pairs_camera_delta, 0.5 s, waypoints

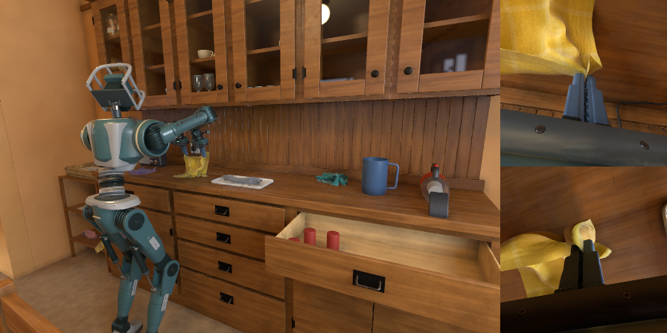R -306 -76 1818, 23 85 47, 83 8 -56, 2. L -452 -92 1919, 24 85 47, -83 -8 56, 2. Base. Camera 599, -3 -98 -20

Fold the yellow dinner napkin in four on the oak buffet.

R: position x=+20 y=+27 z=+34 rotation rx=-10.3 ry=-1.3 rz=+7.4 grip=-2 | L: position x=+20 y=+28 z=+35 rotation rx=-10.5 ry=-1.0 rz=+7.3 grip=-2
